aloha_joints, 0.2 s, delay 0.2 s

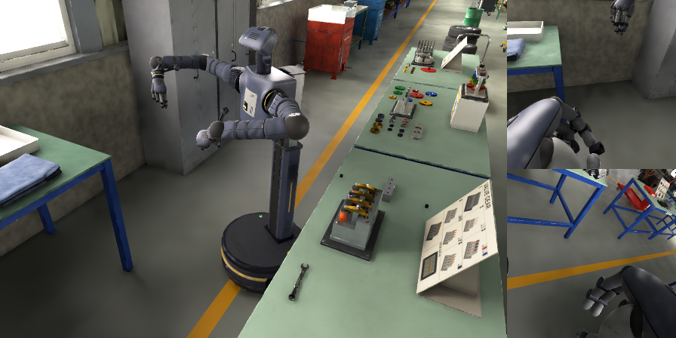R joints 97 81 -88 99 124 -79 -58, 450 -366 1088, 0 0 -100, 24 97 0, 24, tips 15 27 124, 23 66 126, 7 66 126, -10 40 66, -21 39 59. L joints 119 67 -127 122 -39 42 169, 372 132 1072, -47 -40 -79, -65 76 0, 4, tips 17 -31 106, 19 -55 109, 7 -44 67, -10 -42 60, -21 -40 54. Torso joints 727. Base. Camera 874 1473 1823, -40 -75 -53, -89 46 3
[2.086, 1.162, -2.213, 2.135, -0.687, 0.726, 2.950, 0.04, 0.017, -0.031, 0.106, 0.019, -0.055, 0.109, 0.007, -0.044, 0.067, -0.010, -0.042, 0.060, -0.021, -0.040, 0.054, 1.692, 1.408, -1.538, 1.724, 2.160, -1.370, -1.020, 0.25, 0.015, 0.027, 0.124, 0.023, 0.066, 0.126, 0.007, 0.066, 0.126, -0.010, 0.040, 0.066, -0.021, 0.039, 0.059, 0.727, 0.000, 0.000, 0.000]

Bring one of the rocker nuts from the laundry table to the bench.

[2.088, 1.167, -2.213, 2.135, -0.687, 0.730, 2.950, 0.01, 0.017, -0.031, 0.105, 0.019, -0.052, 0.107, 0.007, -0.044, 0.067, -0.010, -0.042, 0.059, -0.021, -0.041, 0.053, 1.691, 1.405, -1.538, 1.724, 2.159, -1.369, -1.018, 0.24, 0.015, 0.028, 0.124, 0.023, 0.066, 0.126, 0.007, 0.066, 0.125, -0.010, 0.040, 0.066, -0.021, 0.039, 0.059, 0.727, 0.000, 0.000, 0.123]
